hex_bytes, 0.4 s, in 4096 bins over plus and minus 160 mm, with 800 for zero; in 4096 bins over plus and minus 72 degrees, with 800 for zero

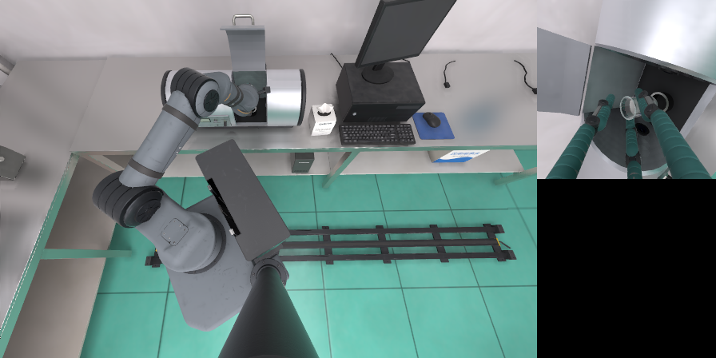R -92 713 721, -1 63 78, 87 39 -30, 46. Base. Head -120 69. Camera 966, 0 93 36, 100 0 0

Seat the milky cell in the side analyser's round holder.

7B5839850800800800B39800800800800800
